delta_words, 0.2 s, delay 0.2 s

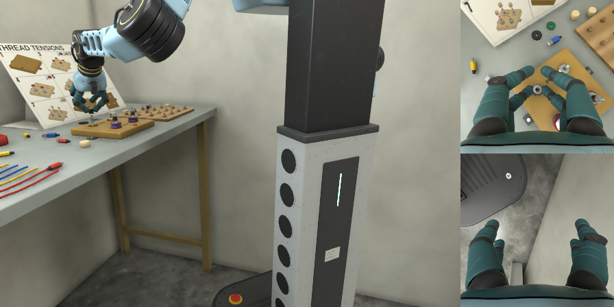R 356 548 1037, -8 98 20, 1 -20 98, 112, tips 19 -66 131, 19 66 131, -19 66 131, -19 -66 131. L -426 148 937, -36 77 53, 83 0 56, 9, tips 19 13 131, 19 -12 131, -19 -13 131, -19 13 131. Base. Camera 1076, 0 31 95, 100 1 0

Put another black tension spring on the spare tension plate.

R right 0 tipaway 0t500500500i500500500m500500500r500500500 L left 1 down 6 close 1t500500500i500500500m500506497r500492498 B500500500
